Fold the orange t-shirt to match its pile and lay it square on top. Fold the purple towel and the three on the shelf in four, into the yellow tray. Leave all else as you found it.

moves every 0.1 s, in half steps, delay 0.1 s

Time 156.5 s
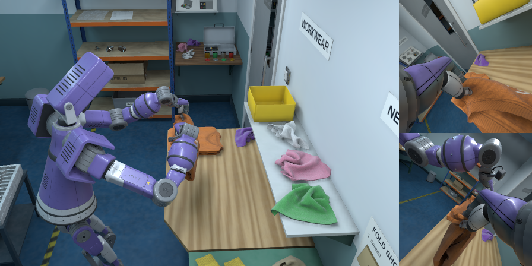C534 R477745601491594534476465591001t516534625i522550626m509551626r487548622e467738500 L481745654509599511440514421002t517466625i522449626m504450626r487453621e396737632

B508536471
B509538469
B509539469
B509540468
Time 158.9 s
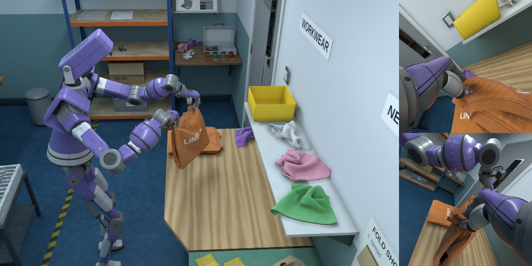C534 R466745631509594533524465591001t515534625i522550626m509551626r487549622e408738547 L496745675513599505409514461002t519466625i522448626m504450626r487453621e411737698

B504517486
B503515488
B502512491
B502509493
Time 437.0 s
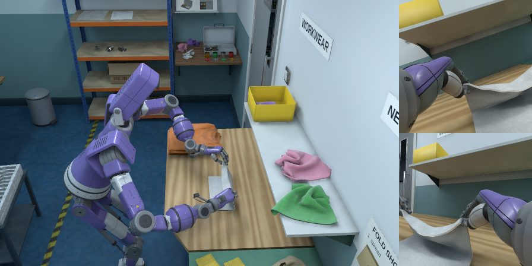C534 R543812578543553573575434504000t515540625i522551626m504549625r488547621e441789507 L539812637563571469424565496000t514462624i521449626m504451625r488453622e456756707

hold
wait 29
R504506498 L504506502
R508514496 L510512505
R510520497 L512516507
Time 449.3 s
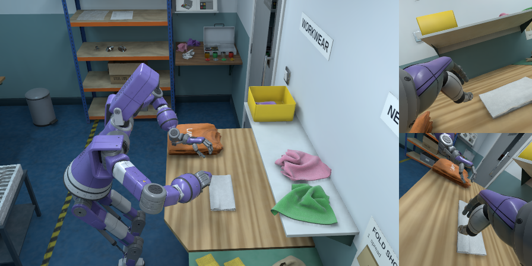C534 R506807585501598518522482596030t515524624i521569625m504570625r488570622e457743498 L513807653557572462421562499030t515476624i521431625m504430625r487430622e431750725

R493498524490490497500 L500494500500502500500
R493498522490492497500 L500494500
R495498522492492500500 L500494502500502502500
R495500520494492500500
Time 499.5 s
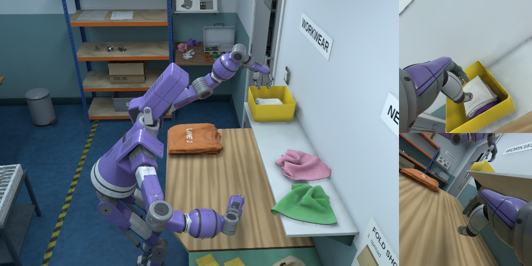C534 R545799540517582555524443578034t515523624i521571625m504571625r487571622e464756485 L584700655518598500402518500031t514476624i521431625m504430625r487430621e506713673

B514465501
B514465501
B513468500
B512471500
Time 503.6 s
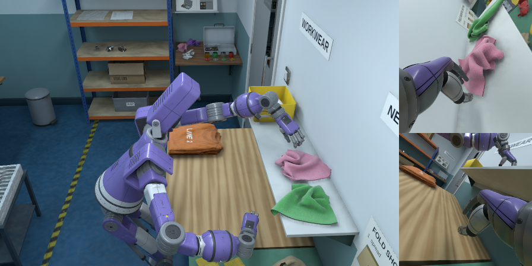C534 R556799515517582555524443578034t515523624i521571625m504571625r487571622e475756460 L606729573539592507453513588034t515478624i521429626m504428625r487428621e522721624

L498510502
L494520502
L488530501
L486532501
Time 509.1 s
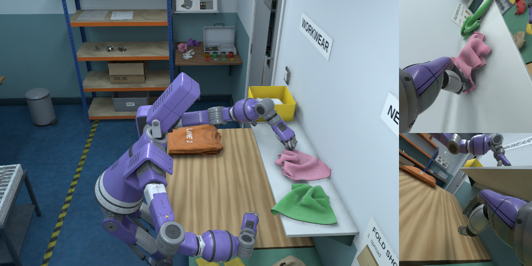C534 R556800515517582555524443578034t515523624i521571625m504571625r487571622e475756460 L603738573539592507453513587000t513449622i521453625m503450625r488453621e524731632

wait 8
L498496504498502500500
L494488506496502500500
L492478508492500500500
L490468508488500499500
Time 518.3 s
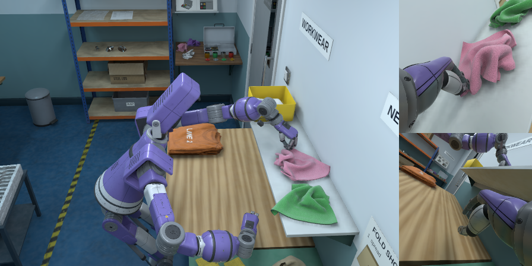C534 R556800515517582555524443578034t515523624i521571625m504571625r487571622e475756460 L603738573513599501414510551000t514449621i521455624m504453625r488454622e523724627

hold
Lt507471481i497521488
hold
hold
hold
L500504500
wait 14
Lt507471482
hold
hold
hold
Lt507471481
hold
hold
hold
hold
hold
hold
hold
hold
hold
hold
L500496502
L500488502
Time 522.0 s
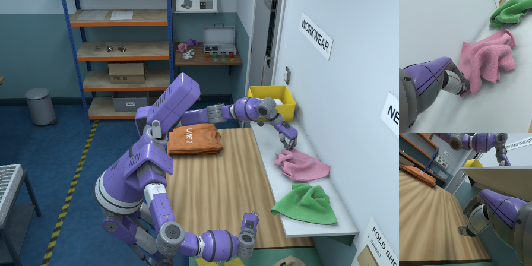C534 R556800515517582555524443578034t515523624i521571625m504571625r487571622e475756460 L603738573513599501414511550000t513448621i521455624m503453626r488454622e523724628

L498480502
L496474500m502513492
L496474500
L498480500
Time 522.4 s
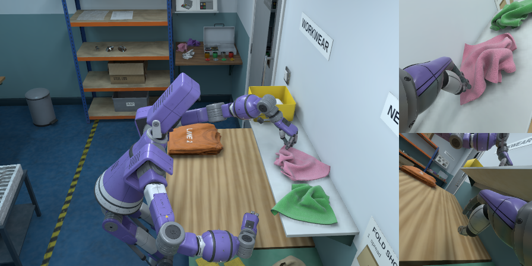C534 R556800515517582555524443578034t515523624i521571625m504571625r487571622e475756460 L602734574512599501414510550000t513448621i521454624m503453626r488454622e523722627

L500488502
Lt501510504i500495502m500497500r500496500
Lt501510503i501495502
L500500500t500510502m500497500
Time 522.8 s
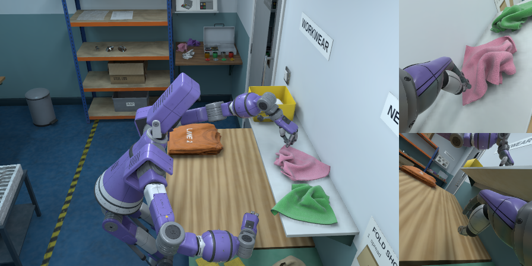C534 R556800515517582555524443578034t515523624i521571625m504571625r487571622e475756460 L602732574512599501414510551000t513449621i521453624m503452626r488453622e522720626

Lt500508501i501498501
Lt499506501i501498501
Lt499505501i502498501m500499501
L502500498498502498500t498505501
L508500494494508496500i502497501
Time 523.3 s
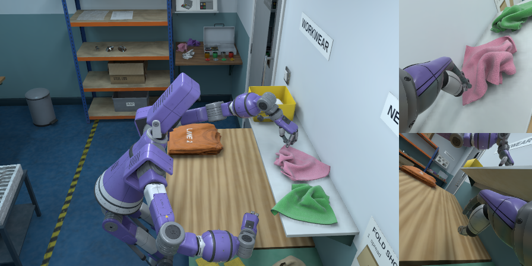C534 R556800515517582555524443578034t515523624i521571625m504571625r487571622e475756460 L602732574513599501414510551000t514450620i523453625m503451625r488450622e522720626

L514502493490516494500t497505500
L516504491486522491500t497505500
L516504491485526489500i502496501
L512508493483530489500t496505501m499498501
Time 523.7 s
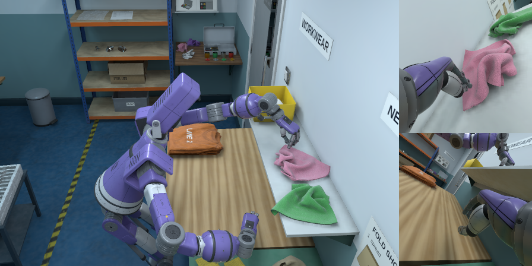C534 R556800515517582555524443578034t515523624i521571625m504571625r487571622e475756460 L604732572516598493420517558000t514451619i524453625m503452625r488450622e523722627

L508512496483528489500t496505501i502495502
L506524500488520491500
L502528500492510496500t496505500i503494502
L500518498
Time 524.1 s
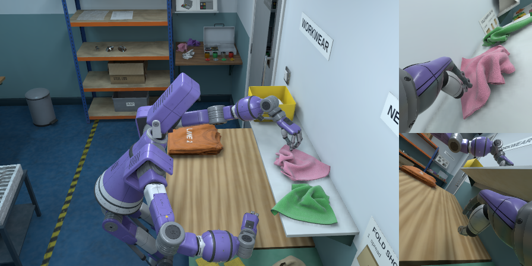C534 R556800515517582555524443578034t515523624i521571625m504571625r487571622e475756460 L607735571521596479434530569000t514452619i525451625m503452625r488450622e524729630

L500506500498502500500
Li499501500
Li498502500
L498500502t495503502i497502500m500498501
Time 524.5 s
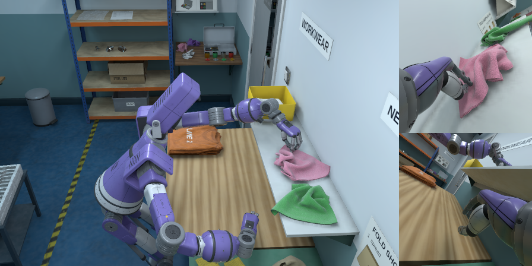C534 R556800515517582555524443578034t515523624i521571625m504571625r487571622e475756460 L607737570521595477435531570000t514454618i527448626m503452625r488450622e524731632

L494500506502494500500
L492500510502490500500i498501500
L487500511500488500500i499502499
L485500513498488500500e498508536
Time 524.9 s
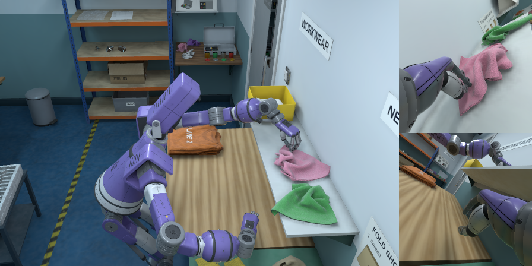C534 R556800515517582555524443578034t515523624i521571625m504571625r487571622e475756460 L606737571522595479433531568000t514453619i524449626m503452625r488450622e524732634

L483500513500486500500
L481500515500484500500m500499500
L479502517500482500500
L479502519500482500500t497501501i499506498m501503500r500504500
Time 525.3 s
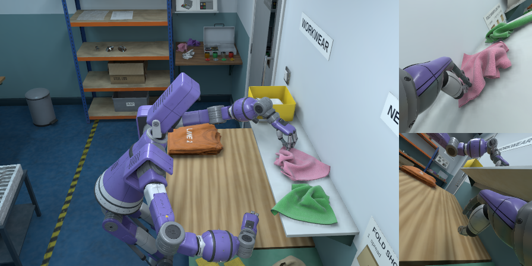C534 R556800515517582555524443578034t515523624i521571625m504571625r487571622e475756460 L602737574524595481427531560000t514453619i524449625m503452625r488450622e524734641

L477500519500480502500t500486495i497514494m501508497
L475500517500478502500t502473486i495522489m502512494
L475500517500476500500t504469482i493521489m502513492
L477500515500476500500t504474485i495515492
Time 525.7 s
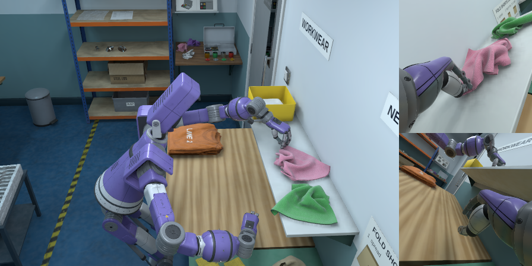C534 R556800515517582555524443578034t515523624i521571625m504571625r487571622e475756460 L598737578527595484418531549000t514448618i523458622m503453625r488453622e523736648

L477500515500476500500i497518489
L475500513500476500500t505476485i497520488m501513492
L475500513500474502500
L475500511500474502500t505476485i497519489
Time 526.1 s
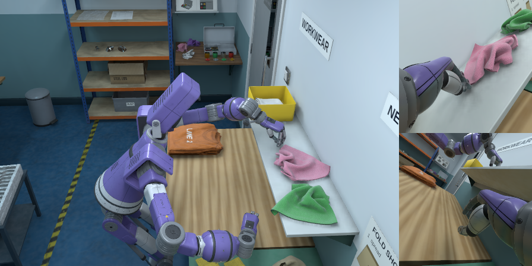C534 R556800515517582555524443578034t515523624i521571625m504571625r487571622e475756460 L593737582530595489411532534000t514445618i521456623m504452626r488454622e522736651

L475500511502474500500t504482490i499512493m501507494r500496500
L475500511502474500500t502491496i500506495m500504496
L477498511500474500500t501500501i501502497m500502498
L478498509500476500500t500504503i500499498m501502499e500484496
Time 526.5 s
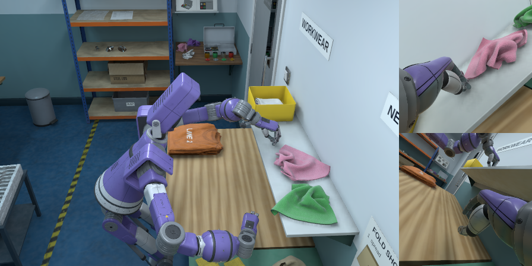C534 R556800515517582555524443578034t515523624i521571625m504571625r487571622e475756460 L588737584531595495406531516000t513443618i522455623m503451625r488451622e522735652

L480500509500476500500t499512507i499493502m501500501
L480500509500476502500t499512506m501500500
L480500507502478502500t498512504i501497501
L482500505502478500500t498516505i501496502m500500499
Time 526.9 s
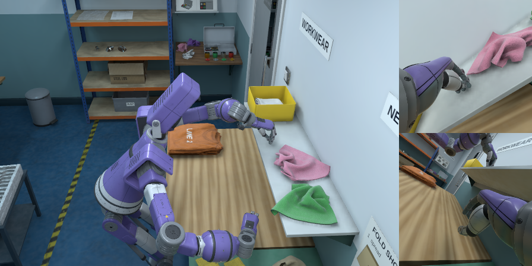C534 R556800515517582555524443578034t515523624i521571625m504571625r487571622e475756460 L583737587531595500405531499000t514443621i523452623m503449627r488450622e522733651

L484500503500478500500t498512503i501499501m500501499
L486500503500480500500t497512503i501499501
L486500503500482500500e500484490
L488500501500484500500i502498502e498478494
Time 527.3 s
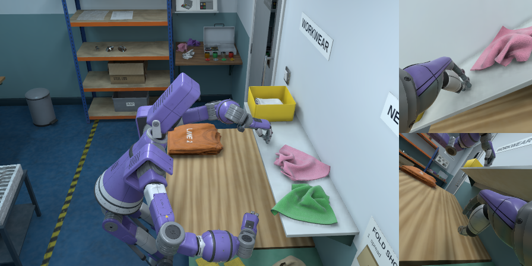C534 R556800515517582555524443578034t515523624i521571625m504571625r487571622e475756460 L580737588531595505406531485000t514444620i523452623m503450626r488450622e522731648

L488500501500486502500t496511504i502497502e498476492
L490500502502486502500e498480492
L492500502502488500500t496511503e498482494
L494500500500492500500e498486496
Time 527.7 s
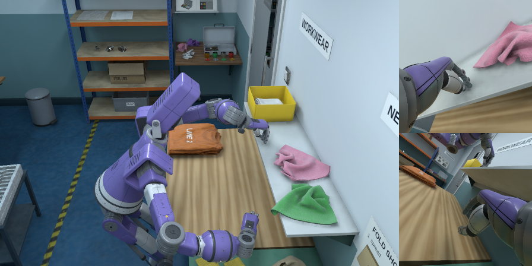C534 R556800515517582555524443578034t515523624i521571625m504571625r487571622e475756460 L578737588530595507408531476000t514445620i524452624m503450626r488450622e522727646

L496500500500496500500
Lt495510503i502497501
hold
hold
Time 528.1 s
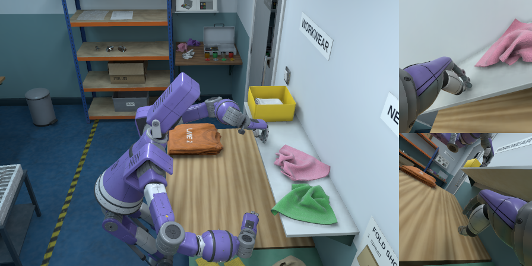C534 R556800515517582555524443578034t515523624i521571625m504571625r487571622e475756460 L576737589530595510410531471000t514446619i525453623m503451625r488450622e522725646

L504496498500506502500t495511504r500499500
L508490498500512504500t495518505i502492503m499492502r499492500e495486512
Re500500500 L512486497500518504500t495529505i502481503m499483502r499482501e491476518
L514482497500522504500t494533504i502477502m499481502r500480500e491482518
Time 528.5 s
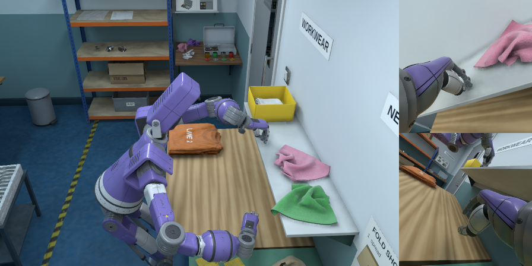C534 R556800515517582555524443578034t515523624i521571625m504571625r487571622e475756460 L577736588529595508408530475000t514448620i526450625m503451625r487447622e521724646

L518482495498526506500t499521501i500483500m501486500r501487499e495496514
L522480491498530506500t501509500i499492499m501491499r501494499e495498514
L526484491500534506500t503502500i498498499
L531488489500536508500i498500499m501497499
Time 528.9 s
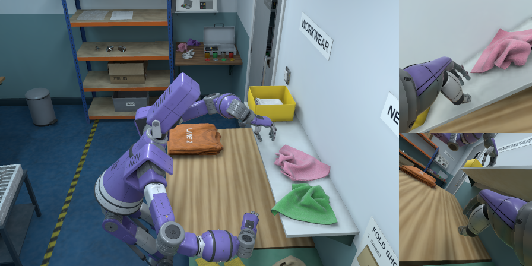C534 R556799515517582555524443578034t515523624i521571625m504571625r487571622e475756460 L580733587527596504404527489035t510479624i528428627m503431627r488429622e520722649

L533492488500536508500t502499500i497500499r500499500
L533494486502536506500t502499500i497500500
L537498484504536506500i497500500
L539500484504534504500
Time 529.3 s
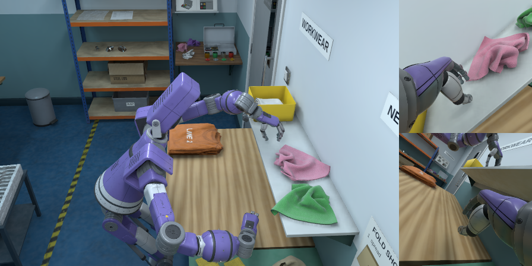C534 R556800515517582555524443578034t515523624i521571625m504571625r487571622e475756460 L587731584520598498404520518037t513479624i524427625m504427626r488427621e520722648

L539502482504534504500t501500500
L537502482506532504500
L537502484506528502500
L533502486504524502500t501499500i499501500
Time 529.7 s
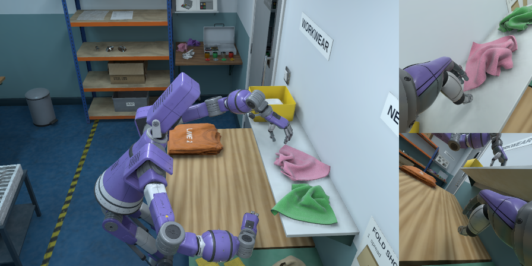C534 R556800515517582555524443578034t515523624i521571625m504571625r487571622e475756460 L595731580515599497410515541037t514479624i522427625m504427625r488427621e522722641

L529502487504520502500
L523502489504516502500
L514500495502510500500
hold
